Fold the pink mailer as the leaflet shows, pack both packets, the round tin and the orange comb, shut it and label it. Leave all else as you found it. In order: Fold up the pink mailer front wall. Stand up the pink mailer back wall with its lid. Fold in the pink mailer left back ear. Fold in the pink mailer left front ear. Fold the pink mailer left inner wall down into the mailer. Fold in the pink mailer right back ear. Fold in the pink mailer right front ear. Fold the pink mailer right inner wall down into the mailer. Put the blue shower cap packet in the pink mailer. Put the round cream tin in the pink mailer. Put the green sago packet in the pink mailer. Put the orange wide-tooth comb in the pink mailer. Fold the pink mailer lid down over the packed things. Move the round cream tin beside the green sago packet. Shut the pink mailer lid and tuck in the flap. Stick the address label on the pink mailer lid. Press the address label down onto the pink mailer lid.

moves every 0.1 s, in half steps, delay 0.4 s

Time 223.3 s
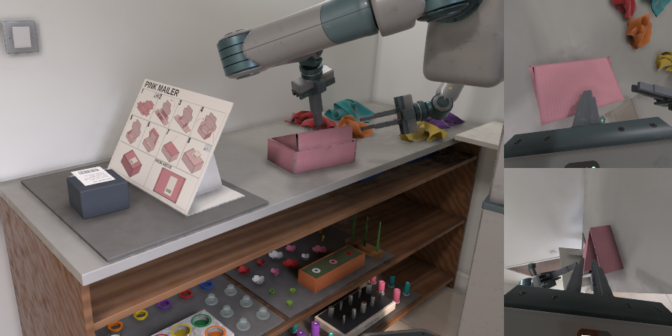C520 R594607642403522495523593473019e703529681 L555603624521593531584466542000e494537533

L504538489
L503536493
L503534493
L503524495
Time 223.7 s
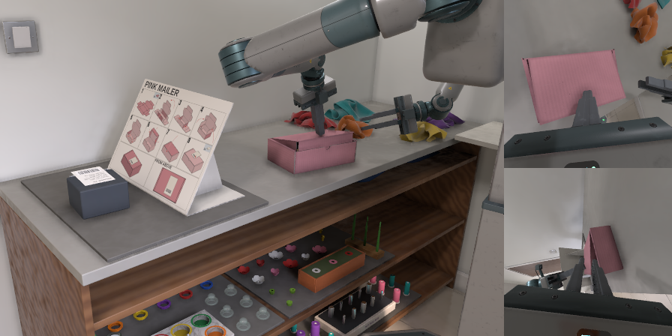C520 R594608642403522495523593473019e703529682 L557611622522593531585466541000e495542530

hold
hold
hold
R502474491 L502466498
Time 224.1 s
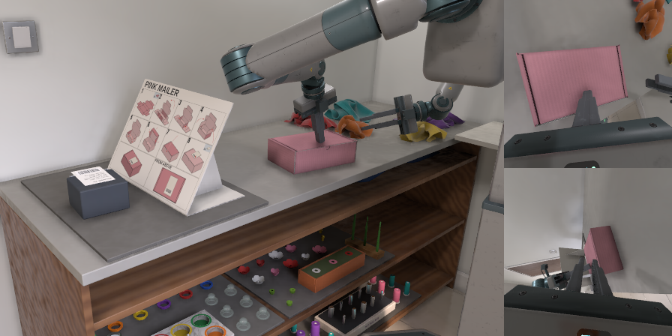C520 R594608642403522495523593473019e703529682 L557617621522593531585466541000e496545529

R503452487 L497430495498498500500
R503438493 L476394485492488500500
R500442500 L449384470484474499500
R499460504 L419396454477464499500
R496478503 L394414445473458499500
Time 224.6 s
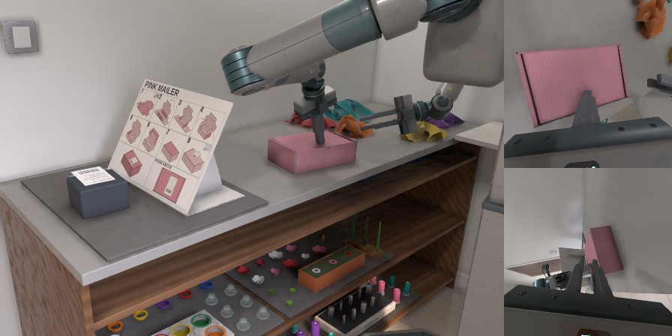C520 R594607642403522495523593473019e703529681 L557617621522593531585466542000e496546529

L377432438471458500500
L370444435471456500500
L368450434471456500500
L366456434471456500500
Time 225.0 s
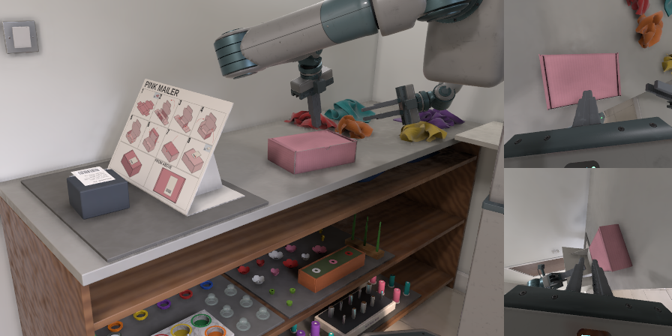C520 R594598642403522495523593473019e708524681 L551600618518595527579470553000e491535529

L365460432471456500500
L363464433471456500500
L363466433471456500500
L361470433471458500500
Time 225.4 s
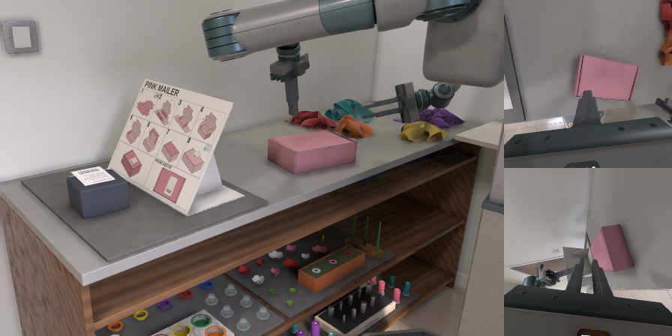C520 R594598642403522495523593473019e708523681 L530591608514598516564479574000e485525520

L361472431472458502500
L370476435474460501500
L408482450480470502500
L449490472
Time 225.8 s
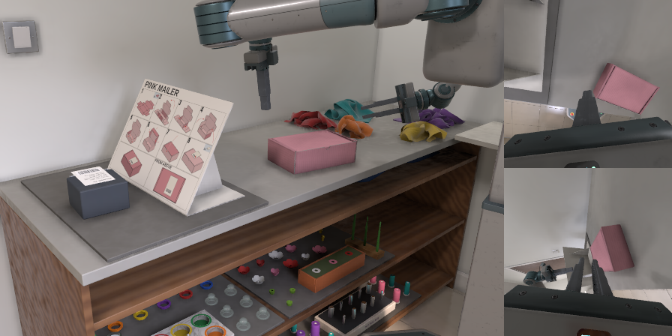C520 R594598642403522495523593473019e708523681 L509585598512599503544492590000e482517513

L483496487
hold
hold
L500498498500500500500
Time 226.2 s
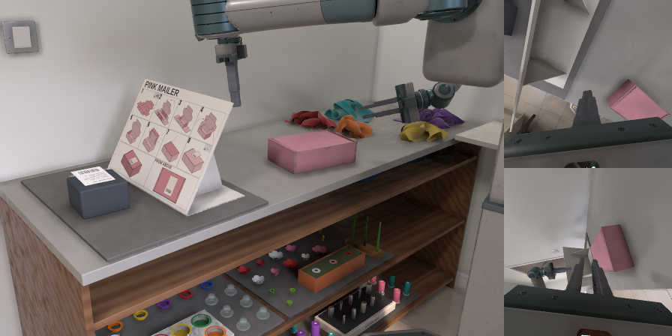C520 R594598642403522495523593473019e708523681 L488581589512599491523506597000e481513509

hold
hold
hold
hold
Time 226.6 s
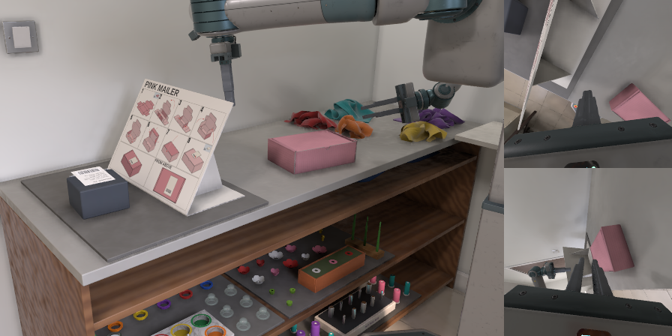C520 R594598642403522495523593473019e708523681 L485581587512599489520508598000e481512509

hold
R501498496
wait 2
B500502498
B499508494
B498517487
B498527479
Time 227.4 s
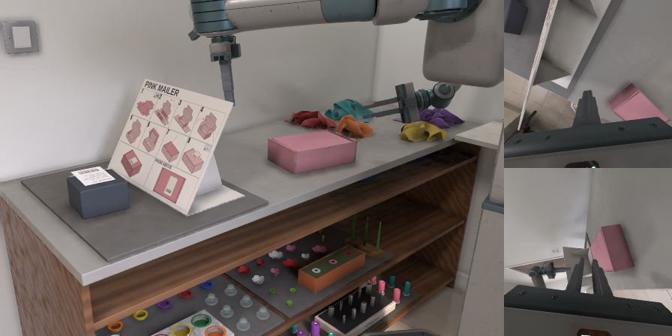C520 R594598642403522495523593473019e708523681 L485581587512599489520508598000e481512509

B497536472
B497544466
B496551460
B497558455
